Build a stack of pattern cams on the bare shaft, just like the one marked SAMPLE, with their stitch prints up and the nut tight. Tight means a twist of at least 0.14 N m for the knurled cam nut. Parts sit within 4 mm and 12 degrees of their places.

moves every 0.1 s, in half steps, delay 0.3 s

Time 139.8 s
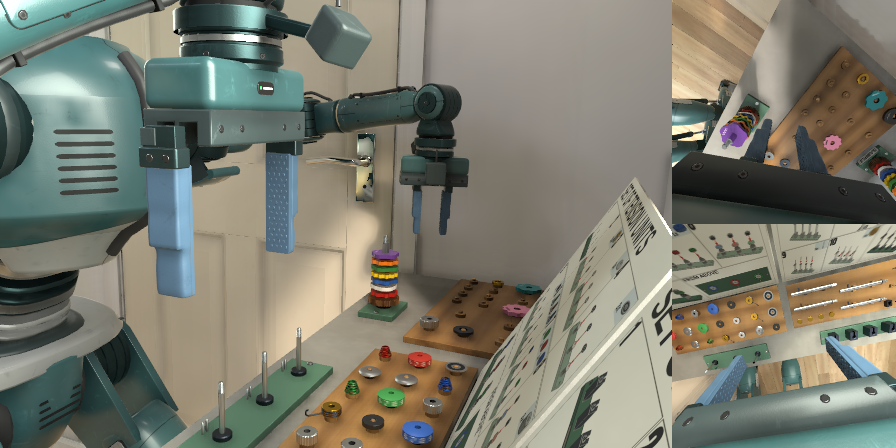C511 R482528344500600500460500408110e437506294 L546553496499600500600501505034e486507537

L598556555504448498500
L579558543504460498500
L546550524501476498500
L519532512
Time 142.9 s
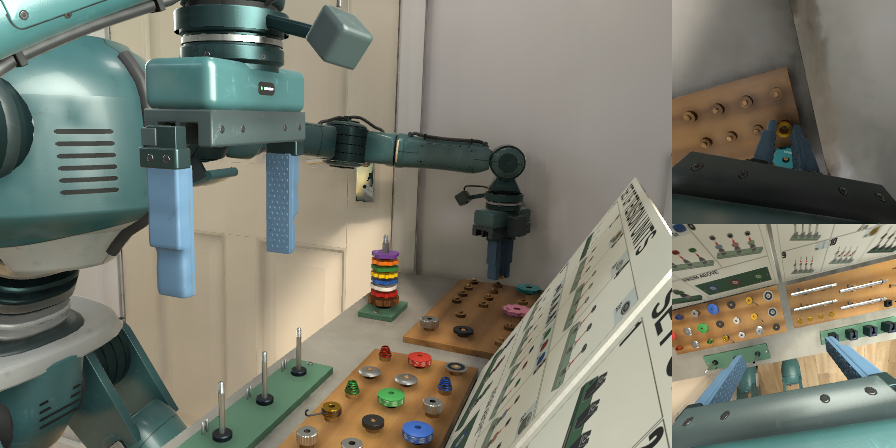C511 R482528344499600500460500408110e437506294 L574571511501600500584499554021e500514526

L391448441499556502500
L389448440500558504500
L389446440498558503500
L391446441499558502500
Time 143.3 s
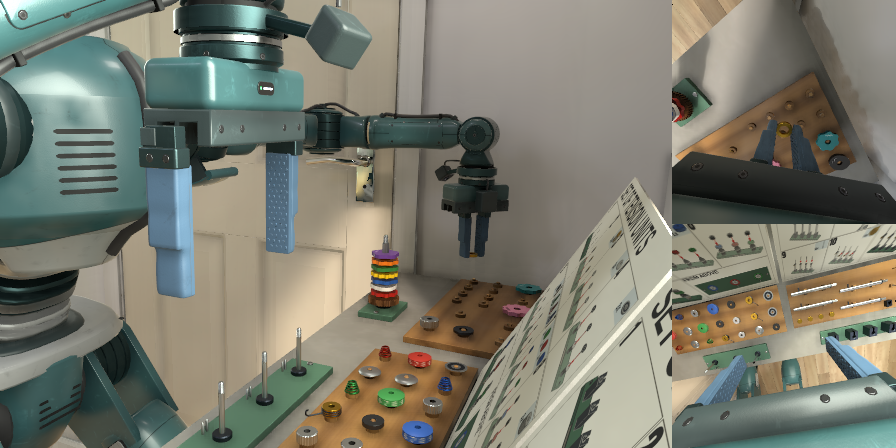C511 R482528344499600500460500408110e437506294 L556561502501600500597499524021e487508536

L396448444499556502500
L405456448499552502500
L430484461498538503500
L458510476498522503500
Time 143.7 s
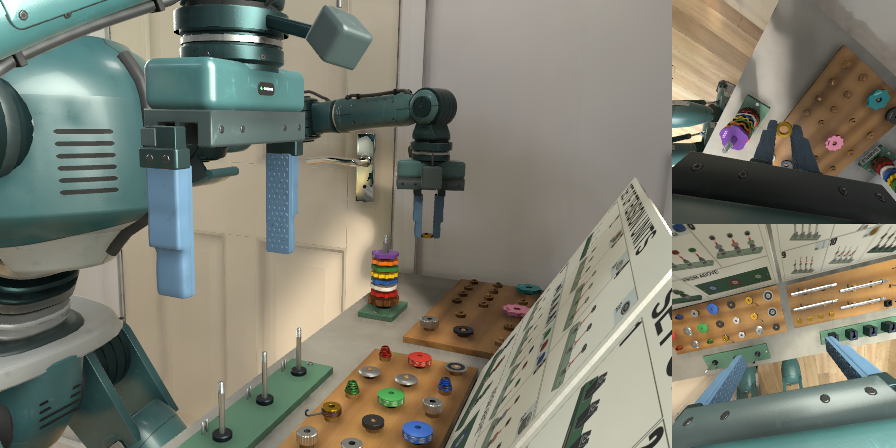C511 R482528344499600500460500408110e437506294 L534550489501600501598499483021e478504540

L480518490499510502500
L495512497
hold
hold
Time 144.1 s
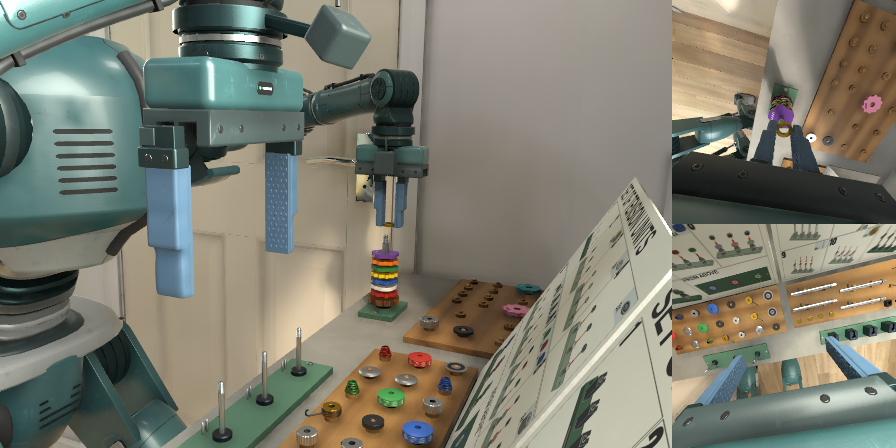C511 R482528344499600500460500408110e437506294 L521548482500600500592500460021e475503541

L500500500
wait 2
L500502500
L500504500
L500508500
L500510500
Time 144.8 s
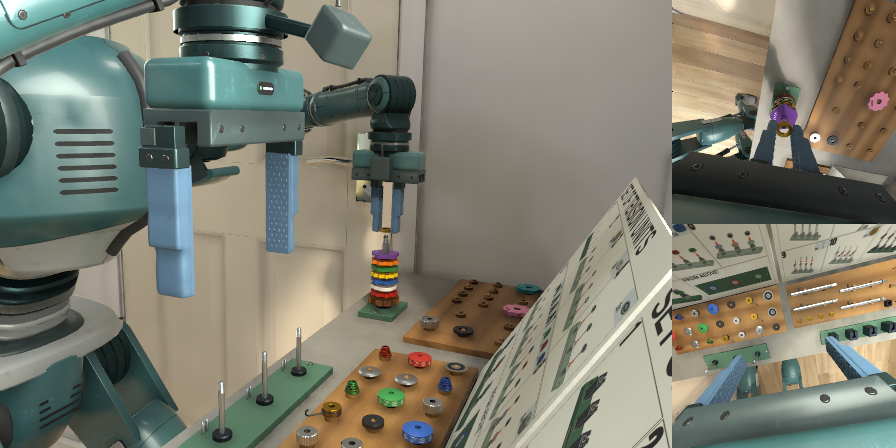C511 R482528344500600500460500408110e437506294 L521549482500600500591499460021e475503541

L500510500
L498510499
L498510499
L500510500
